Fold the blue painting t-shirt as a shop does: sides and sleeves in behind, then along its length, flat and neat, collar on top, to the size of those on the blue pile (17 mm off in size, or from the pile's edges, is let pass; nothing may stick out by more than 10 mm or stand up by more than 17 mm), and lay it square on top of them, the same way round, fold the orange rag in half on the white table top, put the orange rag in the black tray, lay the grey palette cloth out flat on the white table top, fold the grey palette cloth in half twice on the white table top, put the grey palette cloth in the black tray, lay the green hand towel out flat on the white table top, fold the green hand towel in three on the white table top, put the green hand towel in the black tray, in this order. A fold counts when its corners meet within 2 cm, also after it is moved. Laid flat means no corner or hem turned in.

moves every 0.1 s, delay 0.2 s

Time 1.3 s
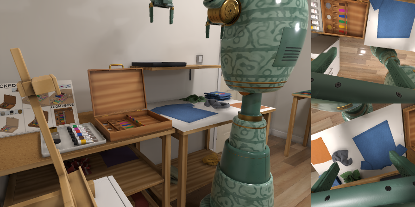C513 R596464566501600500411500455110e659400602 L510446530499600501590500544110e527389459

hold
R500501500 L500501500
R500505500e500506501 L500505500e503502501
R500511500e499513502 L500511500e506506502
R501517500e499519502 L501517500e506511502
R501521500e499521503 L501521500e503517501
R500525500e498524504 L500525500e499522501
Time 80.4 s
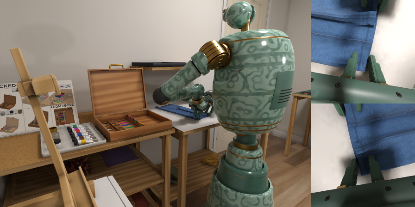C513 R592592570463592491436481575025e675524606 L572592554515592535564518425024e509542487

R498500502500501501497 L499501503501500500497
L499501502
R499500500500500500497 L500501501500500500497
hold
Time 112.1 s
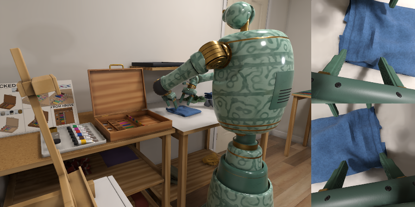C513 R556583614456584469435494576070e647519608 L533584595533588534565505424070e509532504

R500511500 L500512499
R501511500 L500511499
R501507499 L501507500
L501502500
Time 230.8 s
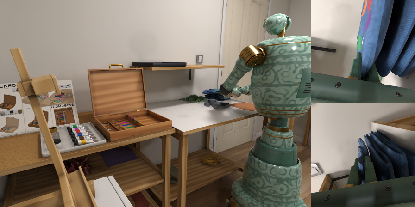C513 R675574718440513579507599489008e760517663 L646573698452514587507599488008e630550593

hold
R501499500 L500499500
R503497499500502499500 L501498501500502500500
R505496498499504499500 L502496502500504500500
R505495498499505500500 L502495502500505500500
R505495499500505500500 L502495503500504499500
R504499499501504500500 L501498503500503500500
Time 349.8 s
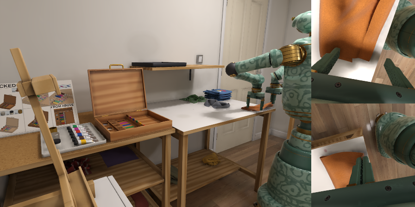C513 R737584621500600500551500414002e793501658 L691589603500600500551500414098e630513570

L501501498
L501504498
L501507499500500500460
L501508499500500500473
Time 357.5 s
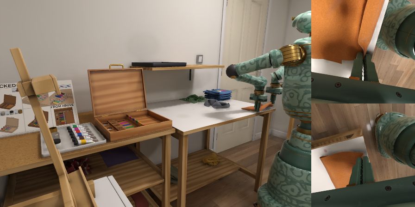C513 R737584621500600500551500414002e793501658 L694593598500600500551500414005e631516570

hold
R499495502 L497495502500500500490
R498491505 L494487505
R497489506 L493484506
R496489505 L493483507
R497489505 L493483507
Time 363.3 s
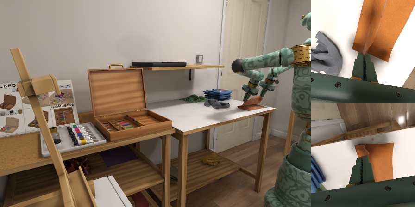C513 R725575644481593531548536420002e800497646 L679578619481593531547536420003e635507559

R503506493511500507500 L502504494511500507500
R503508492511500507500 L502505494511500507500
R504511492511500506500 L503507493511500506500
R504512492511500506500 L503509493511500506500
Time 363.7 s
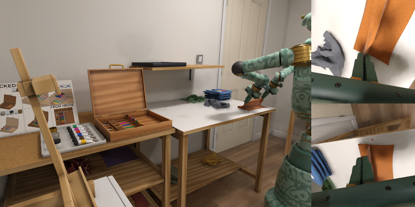C513 R726578641473585545543553427002e801503645 L679580617473585546543553427003e635511558

R504512492511500506500 L504509493511500507500
R504511492512500506500 L504508493511500507500
R504511492511500506500e497522493 L504508493511500506500
R503511494510500506500e497519493 L503508494509500505500
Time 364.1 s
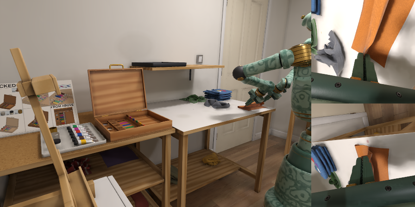C513 R727583637465574558538568437002e802512643 L681584615465573558537568437003e637518556

R502510495508500505500 L502507496508500505500
R503510495507500504500 L501507497507501505500
R503509496507500503500 L501507497507501504500
R501506497504500502500 L501504497504500502500
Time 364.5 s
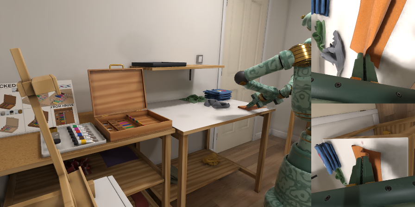C513 R729587635460562567531578447002e801521640 L682587612460562567532578447003e640525555

hold
hold
hold
hold
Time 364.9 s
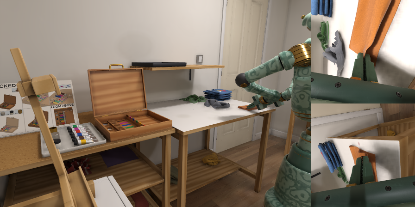C513 R729590634458558570529582450002e801525638 L682589612458558570529582450003e642529554

R500498501500500500514 L500499500500500500511
R499497502
R499497502
R499497502
hold
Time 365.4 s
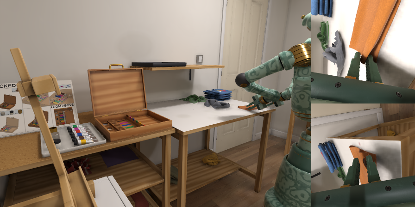C513 R729589635458558570529582450016e801525639 L682589612458558570529582450014e642529554

R500499501
L501499500
hold
R500499499 L501499499
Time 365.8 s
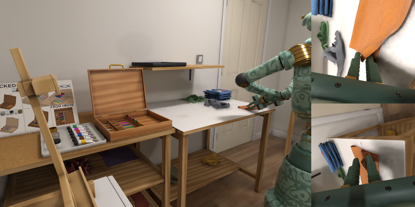C513 R729588635458558570529582450016e801524639 L682589612458558570529582450014e642529554

R502497496499500500500 L502499495499500499500
R503496492498500499500 L503498492498500499500
R504495491497500498500 L505498490497500499500
R504494492497500498500 L505498490497500498500e499500499
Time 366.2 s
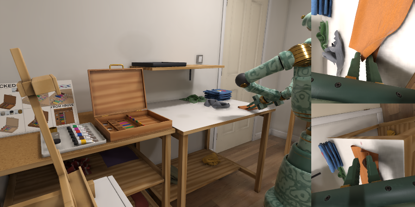C513 R729588634459559570530581449016e801524639 L683589611459559570530581449014e642529554

R504494493496500498500 L504498491496500498500e498498500
R503495494496500497500 L503498492496500498500e497497500
R502495494496500497500 L503497493496500497500
R503495494495500497500 L503497494495500497500
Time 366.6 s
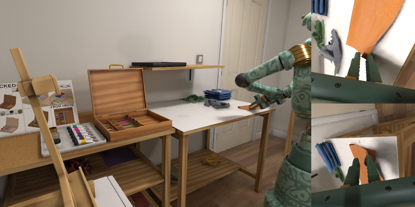C513 R731586631461564566532577445016e802523639 L685588607460563567532577445014e641529553

R503495494495500498500e500492503 L504497494495500497500
R503495495495500497500 L504497494495500497500
R502495495493500496500 L502495495493500496500
R501494497491500495500 L501493497491500495500
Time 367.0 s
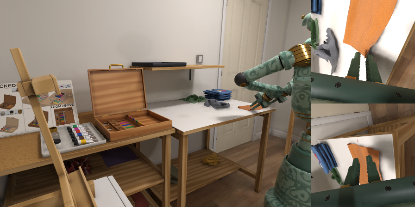C513 R732584629463569562535572440016e803521640 L686587604464569562535572440014e640527553

R501494498490500494500 L500492499490500494500
R501494498490500494500 L501492499490500494500
R501494498490500494500 L501491498490500494500
R501493498490501494500 L501491497490499494500
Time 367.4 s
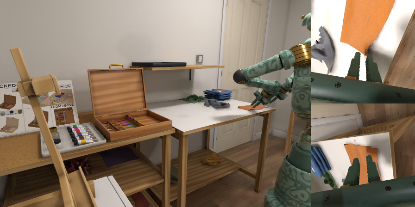C513 R733581627469580552541561432016e803516642 L687584603470580552540561431014e637523553

R501493498490501494500 L501491498489499494500
R501494498490500495500 L501492498490500495500
R501497498494500497500 L501495499494500497500
R500498499498500499500
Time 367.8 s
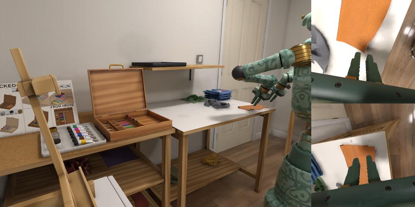C513 R733579627477589540545546423016e803510644 L687580602477589539546546424014e635518553

hold
L500499500
R500501501499500499514 L500500501499500499517
R497504505495500497500 L498503506495500497500
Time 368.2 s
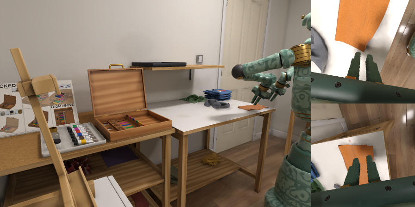C513 R733578626478591536546542422016e803508644 L687579602478591536546542422014e634516554

R493507509490500494500 L496506511490500495500
R491509510488500493500 L495507514488500493500
R490508511487500493500 L496508515488500492500
R491508510487500493500 L496507515488500492500
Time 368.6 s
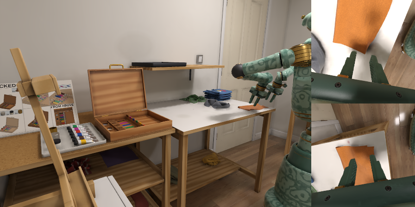C513 R731580629484595527548531418030e802507645 L686581605483595527548532418031e634515554

R491507510487500493500 L496506514487500493500
R491508510488500493500 L496506514487500493500
R492508510489500494500 L497506514489500493500
R495508506493500496500 L498507509493500495500
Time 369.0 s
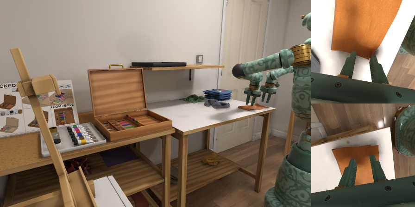C513 R727584633495600508551510414030e797506645 L684584612494600508551510414031e636514557

R498508503 L498508504
R500508501500500500500 L499508501
R500509500 L500508501
R499509501 L500509501
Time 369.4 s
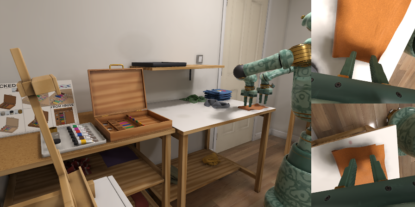C513 R725588636500600500551500414030e793508644 L683588615501600499551499414031e640516560

R499509501 L499509501
R500509501 L499508501
R500509501 L499507502
R499505503 L499504502
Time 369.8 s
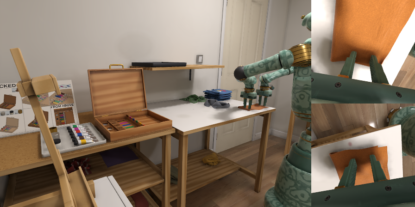C513 R725592636500600500551500414030e792511644 L683592616500600500551499414031e641518560

R498501504 L499501502
R497500505 L499501503
R497500505 L499501503
R497500506 L498501503
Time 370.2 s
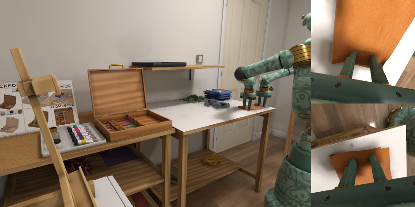C513 R724594638500600500551500414030e791512643 L683593617500600500551500414030e642519560

R498500506 L498501503
R497500506 L498501503
R497500504 L499500503
R499496502 L499497501
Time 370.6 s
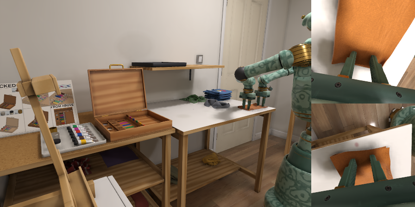C513 R723594640500600500551500414030e791512643 L682593618500600500551499414030e642519561

R501491499 L500493499
R501489497e501490503 L501490497
R502488496 L502489496
R502489497 L502489496
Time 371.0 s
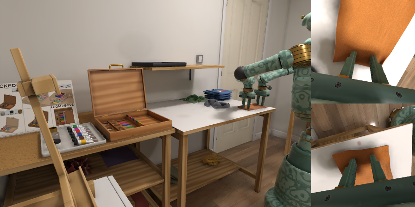C513 R723592640500600500551500414030e791511643 L682591618500600500551500414031e642519561

R502490497 L501490497
R501493498 L501494498
hold
hold
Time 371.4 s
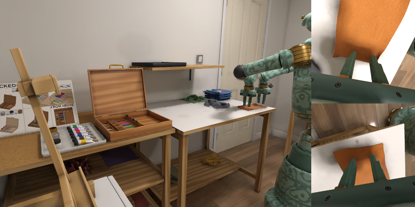C513 R723587639500600500551500414030e791508644 L682587617500600500551500414031e640516561

hold
L499503498
L499507496
L499510495
L499510494
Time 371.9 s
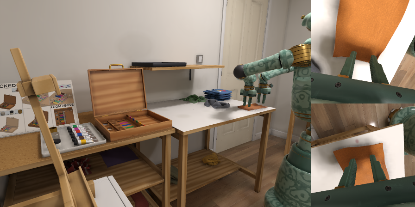C513 R723587639500600500551500414030e791507644 L682588617500600500551500414031e640516560

L500506494
L502502494
L503501494
L503502494
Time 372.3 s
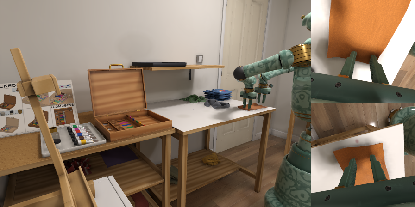C513 R723587639500600500551500414030e791507644 L682591614500600500551500414031e639518559

L503502495
L502503496
L502503496
L501503497
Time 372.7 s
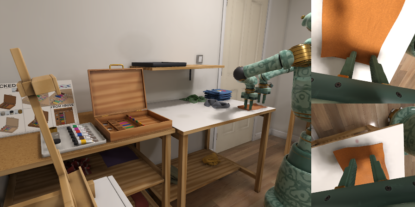C513 R723587639500600500551500414030e791507644 L683592612500600500551500414031e639519558

L500501497500500500497
L498501497500500500509
L497501497
L497501498
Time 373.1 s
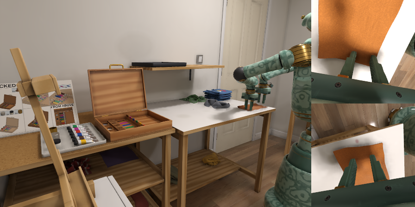C513 R723587639500600500551500414030e791507644 L684593611500600500551500414031e639520557

hold
L499500499
L500495497
L502488495
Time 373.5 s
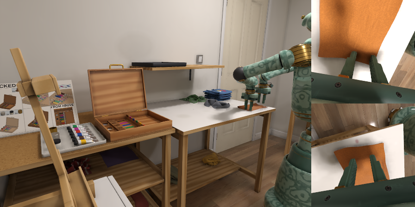C513 R723587639500600500551500414030e791507644 L683593610500600500551500414030e638520557

L503483495
L503484495
L502490497
hold
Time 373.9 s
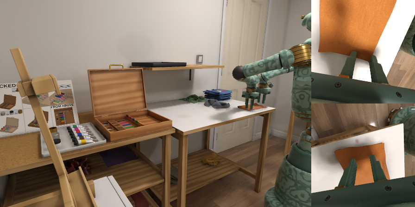C513 R723587639500600500551500414030e791507644 L683589609500600500551500414030e637517556

hold
hold
hold
R506501492501500501508 L502501499501500501508
R512502485 L503503498502500501500
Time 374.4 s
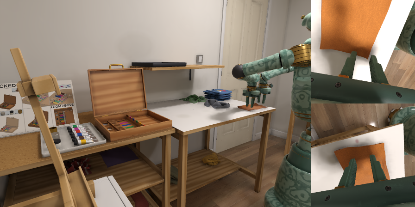C513 R723587639500600500551500414030e791507644 L684587608500600500551500414030e636516556

R515502482502500501500 L503504498502500501500
R513503484502500501500 L502504498502500501500
R508506490 L501506499
R504508496 L501508499
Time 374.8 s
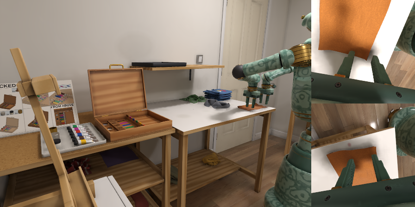C513 R727588634499600502551502414038e795507645 L685588608499600502551502414038e636516556

R501509499 L500508500
R500510499 L500508500
R500509500 L500508499
R500508500 L500508499
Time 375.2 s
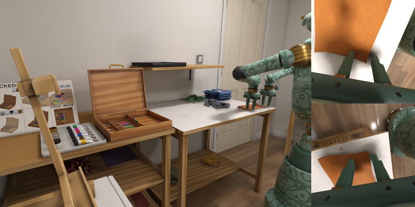C513 R729591632498600503551503414038e797509644 L685591608498600503551503414038e637518556

R500505500
hold
L500502500
hold
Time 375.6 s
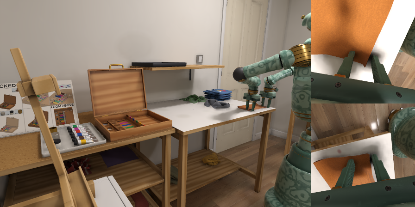C513 R729594632498600503551503414038e796511644 L685593608498600503551504414038e637520555

R500501499500500500500
R500501499501500500500 L500502501501500501500
R500501500501500501500 L500502501502500501500
R500501500
hold
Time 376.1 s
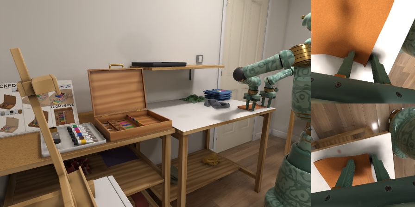C513 R729594632498600504551505414038e796511644 L685593608497600505551505414037e637520556

L499502501
hold
R500501500500500500497 L499502501500500501497
R500501501 L499502502
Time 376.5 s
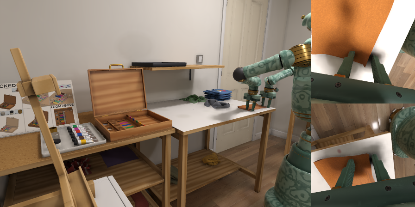C513 R729594632497600504551505414038e796511644 L685593608498600505551505414038e637520555

R499501502500500500497 L499502502500500500497
R499501503 L498502503
R499501503500500500497 L498502503500500500497
R498501503 L498502503
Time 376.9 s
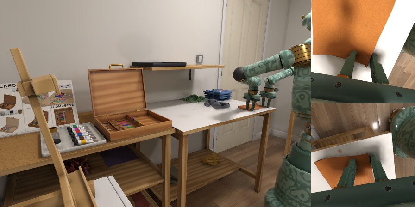C513 R729594632497600504551505414033e796511644 L685593608497600505551506414031e638520556

R499501503500500500497 L499502503500500500497
R499501504 L498502504
R499501503500500500497 L499502503500499500497
R498501504 L498502504
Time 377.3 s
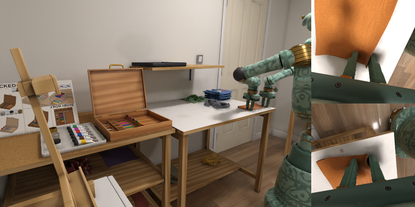C513 R729594633497600504551505414026e796511644 L684593609497600505550506414025e638520556

R499501504500500500497 L498502503500500500497
R499501504 L498502504
R499501504500500500497 L498502503500500500497
hold
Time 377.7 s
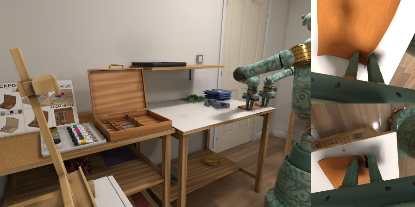C513 R728594634497600504551505414021e796511644 L684593610497600505551506414019e638520556

R499501502500501500497 L499502502500500500497
hold
R500501501500500500497 L499502501500500500497
hold
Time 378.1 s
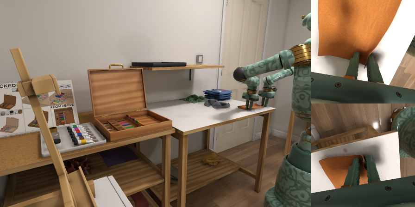C513 R728594635497600504551505414015e796511644 L684593611497600505551506414017e638520556

R500501500500500500497 L499502501501500501497
hold
R500502500500500500497 L498502501500500500497
hold
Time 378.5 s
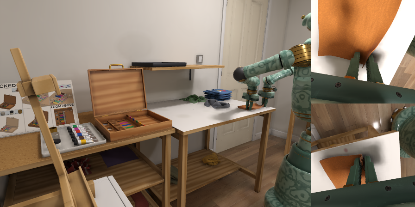C513 R728594635497600505551505414009e796511644 L684593611497600505551506414016e638520556

R501501500500500500497 L498502501500500500497
hold
hold
hold
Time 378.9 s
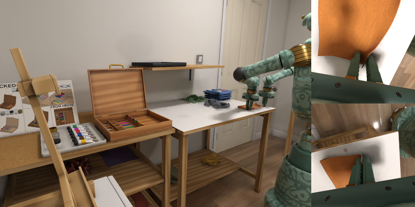C513 R728594635497600505551506414003e796511644 L684593611498600505551506414015e638520556

hold
R500502501500500499507
hold
L498502501500500501497
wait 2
